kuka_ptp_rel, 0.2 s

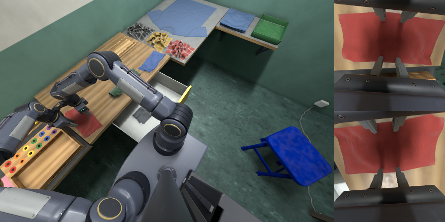R joints -11 71 15 60 -34 59 -48, 598 6 852, 1 9 -100, 99 -11 0, 32. L joints 9 68 33 63 -51 66 -64, 608 108 855, -1 -9 -100, -99 11 0, 32. Torso joints 543. Base. Head -55 66. Camera 9 -48 1534, 23 -33 -91, -82 -57 0

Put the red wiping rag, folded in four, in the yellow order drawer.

R: PTP_REL {A1 0.19, A2 0.91, A3 -0.27, A4 -0.10, A5 -0.20, A6 -0.88, A7 0.02}
L: PTP_REL {A1 0.08, A2 0.94, A3 -0.50, A4 -0.13, A5 -0.28, A6 -0.96, A7 0.04}
